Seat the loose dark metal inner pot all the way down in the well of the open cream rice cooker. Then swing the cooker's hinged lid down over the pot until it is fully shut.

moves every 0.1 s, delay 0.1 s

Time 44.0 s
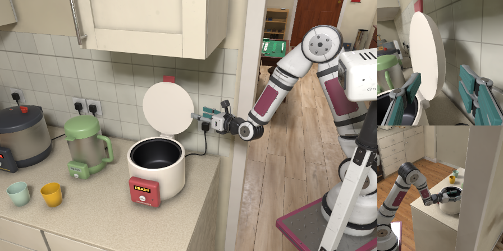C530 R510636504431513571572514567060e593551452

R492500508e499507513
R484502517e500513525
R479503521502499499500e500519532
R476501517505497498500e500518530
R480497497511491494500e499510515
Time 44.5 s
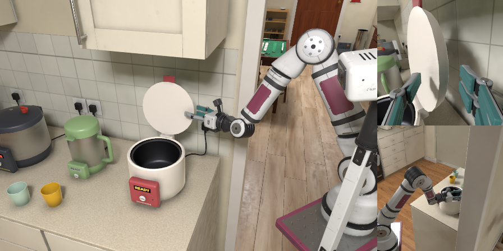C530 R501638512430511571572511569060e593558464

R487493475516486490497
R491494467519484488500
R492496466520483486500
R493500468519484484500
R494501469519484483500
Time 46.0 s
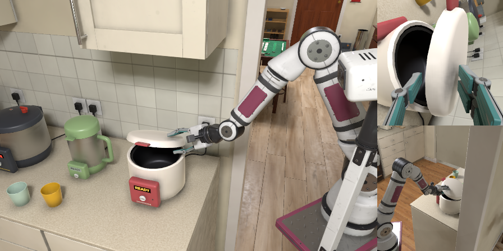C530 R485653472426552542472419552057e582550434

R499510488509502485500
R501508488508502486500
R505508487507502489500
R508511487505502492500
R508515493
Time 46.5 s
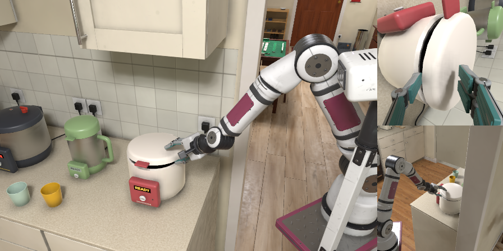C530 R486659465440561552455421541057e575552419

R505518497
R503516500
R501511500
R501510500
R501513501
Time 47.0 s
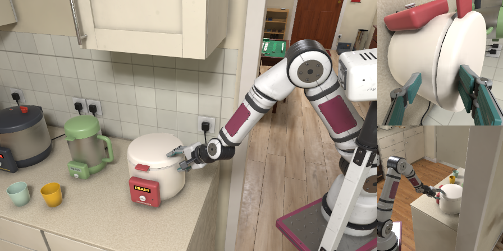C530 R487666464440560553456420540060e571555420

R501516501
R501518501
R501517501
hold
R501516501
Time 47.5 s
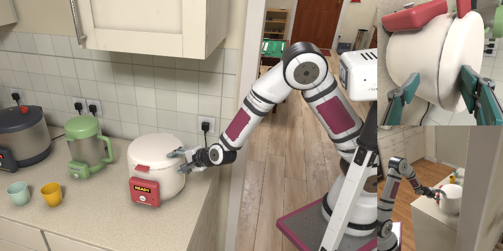C530 R487667464438557555459418539063e569557421

hold
hold
hold
hold
hold
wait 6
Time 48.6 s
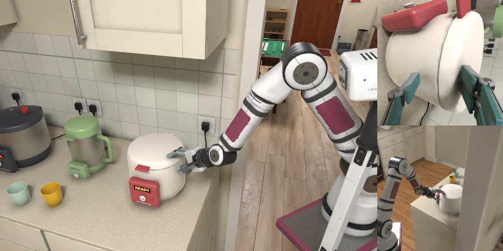C530 R487667464438556555459417538063e569557421

hold
hold
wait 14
R501516502
R501518502
R501519502
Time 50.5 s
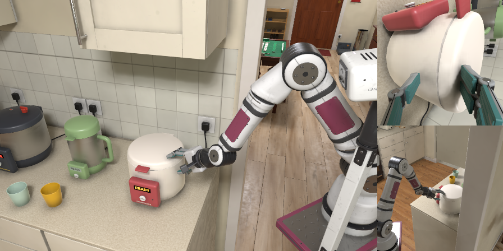C530 R487668464439557555458418538063e568557421

R501520502
hold
hold
hold
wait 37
R503508500e502498497
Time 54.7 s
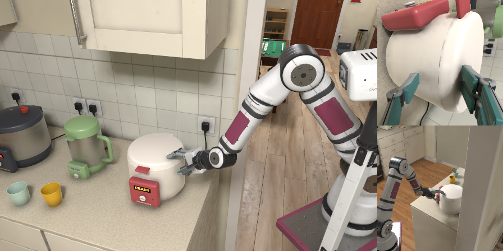C530 R487668464438555556459417537065e568558421

R506496497494500493515
R513482491
R519468485497500498540
R521460482499500500536
R521461482499500500525
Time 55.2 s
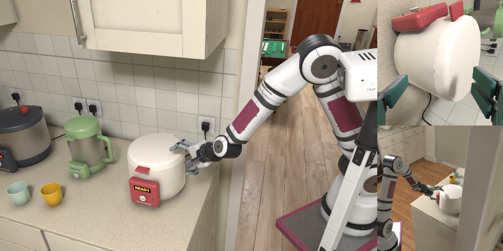C530 R494656458441561553455421541108e582548415

R517470486
R512479491
R506489496
hold
hold
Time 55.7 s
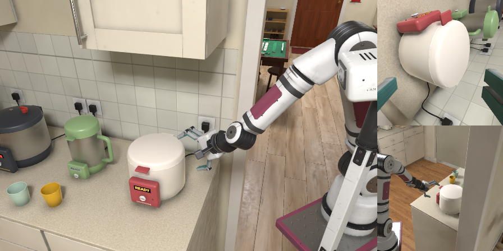C530 R499647453441562552454421541120e593543413

hold
hold
hold
hold
hold
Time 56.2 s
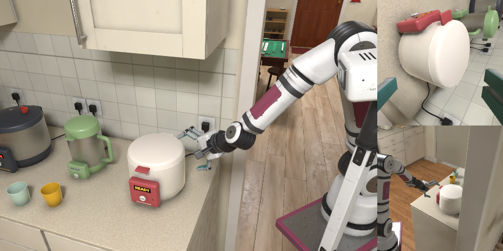C530 R499647453441562552454421541120e593543413

hold
hold
hold
hold
hold
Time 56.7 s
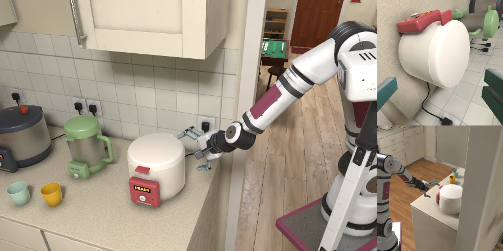C530 R499647453441562552454421541120e593543413

done
